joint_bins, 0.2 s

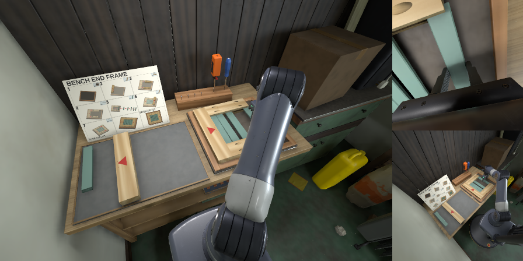R joints 42 58 55 0 67 -42, 501 -395 46, 0 0 -100, 0 -100 0, 38. Torso joints 507. Base. Head -20 49. Camera 14 125 680, 62 -23 -75, -35 -94 0

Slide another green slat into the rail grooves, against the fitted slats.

119 117 151 128 117 138 1 128 128 128 128 128 128
